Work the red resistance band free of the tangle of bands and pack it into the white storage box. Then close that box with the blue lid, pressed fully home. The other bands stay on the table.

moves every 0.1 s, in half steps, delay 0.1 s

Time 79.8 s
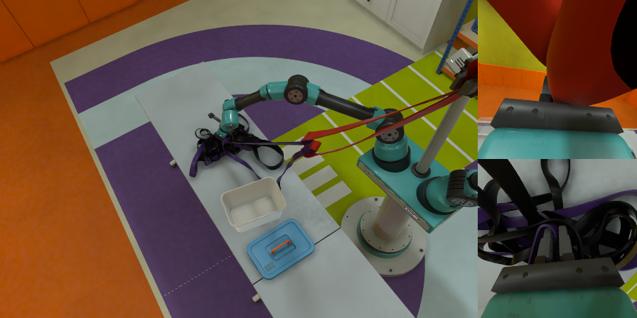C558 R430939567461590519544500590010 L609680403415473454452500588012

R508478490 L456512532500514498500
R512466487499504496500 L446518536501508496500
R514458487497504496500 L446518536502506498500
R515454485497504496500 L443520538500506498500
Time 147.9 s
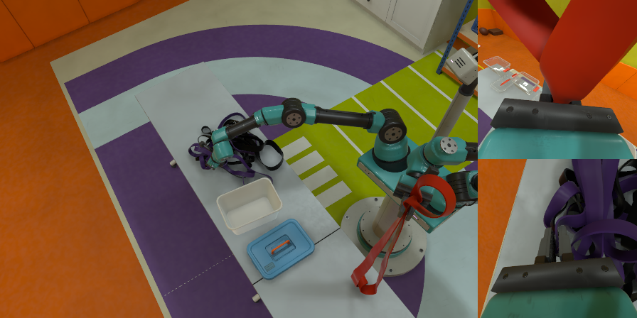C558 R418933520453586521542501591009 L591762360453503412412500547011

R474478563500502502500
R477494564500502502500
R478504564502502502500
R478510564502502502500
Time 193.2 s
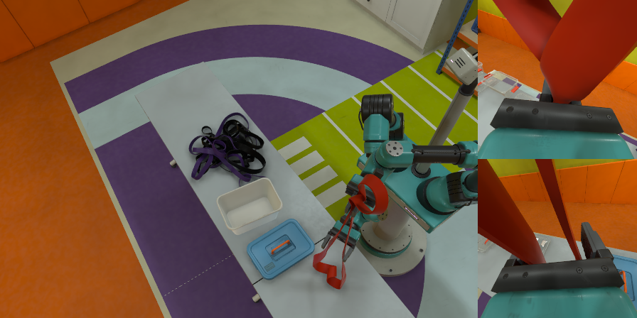C558 R550854366441514421420499560071 L557775369441504419419500559011

R500500500500500500490
R500500500500500500490
R500500500500500500460
R500500500500500500490
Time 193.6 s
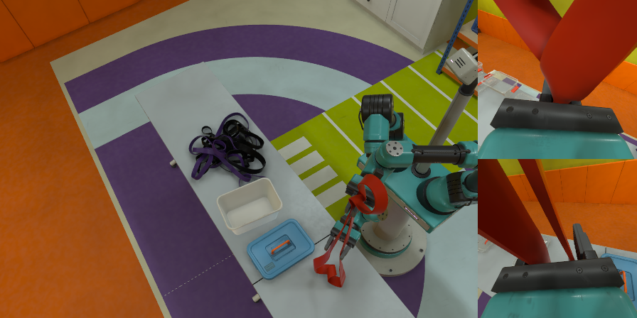C558 R550854366441514420420499559046 L557775369441504419419500559011

R500500500500500500490
R500500500500500500490
R500500500500500500490
R500500500500500500490
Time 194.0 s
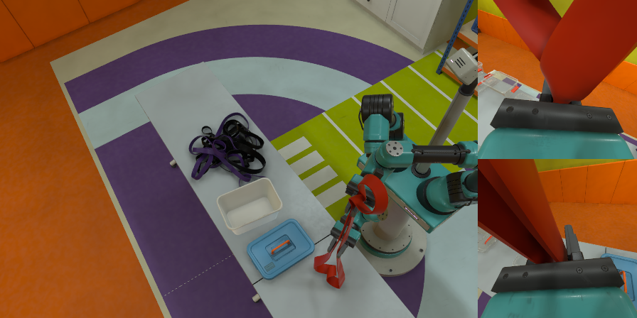C558 R550854366441514420420499559026 L557775369441504419419500559011

R500500500500500500490
R500500500500500500492
R500500500500500500495
hold
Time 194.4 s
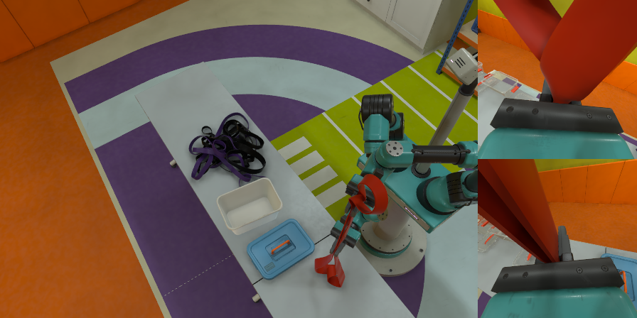C558 R550854366441514420420499559008 L557775369441504419419500559011

hold
hold
hold
hold
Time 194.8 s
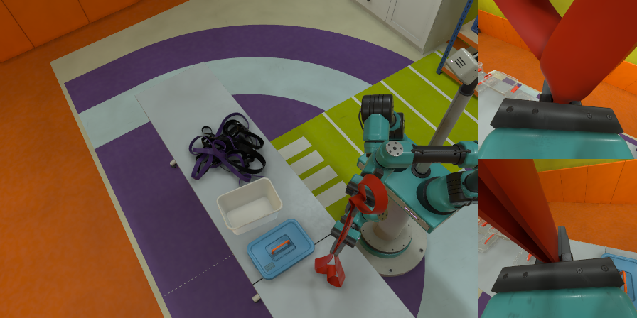C558 R550854366441514420420500559007 L557775369441504419419500559011

hold
hold
hold
hold
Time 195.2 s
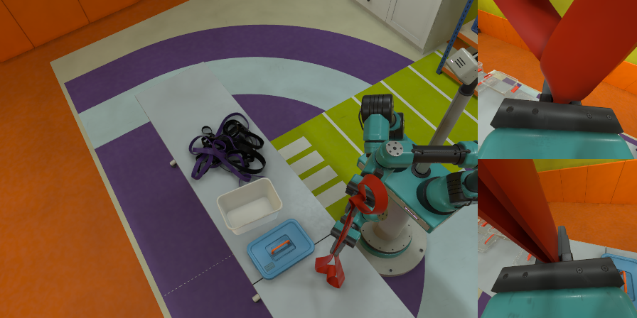C558 R550854366441514420420500559007 L557775369441504419419500559011

hold
hold
hold
hold
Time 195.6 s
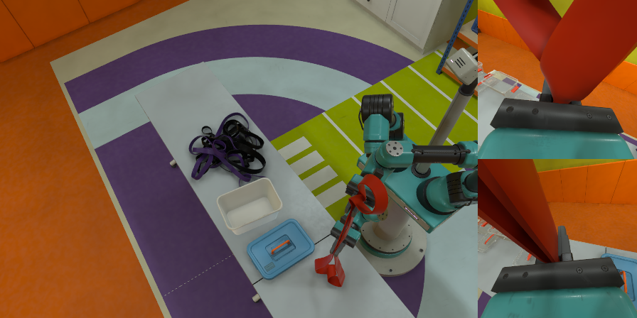C558 R550854366441514420420500559007 L557775369441504419419500559011

hold
hold
R500490508 L511512485506496499500
R499480516500502500500 L524526468511490496500
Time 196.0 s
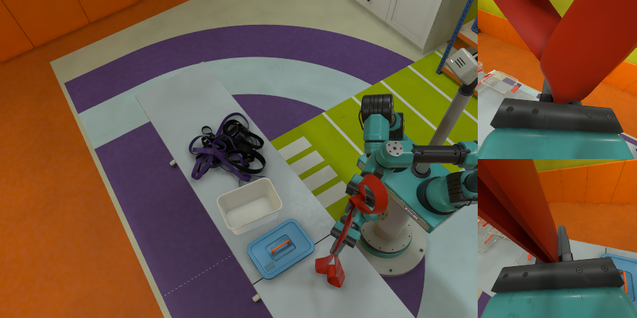C558 R550854366441514420420500559007 L557775369441504419419500559011

R500474520 L535540452516482490500
R498476521500502500500 L543552440522478489500
R498476519500504500500 L546558435524476489500
R500474518 L547560439526476486500
